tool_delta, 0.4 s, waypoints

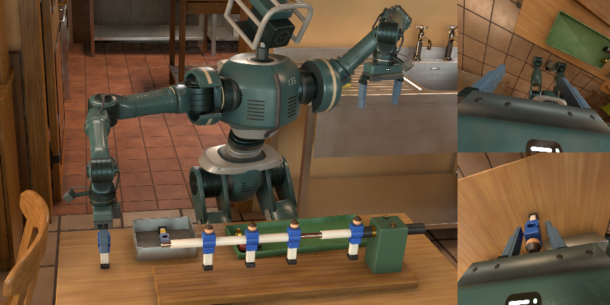R -285 910 1509, 0 100 -1, -19 1 98, 46. L 476 612 1885, 0 100 0, -91 0 -41, 110. Base. Camera 984, 2 39 92, 100 -5 0

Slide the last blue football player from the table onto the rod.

R500500500500500500458 B500500500
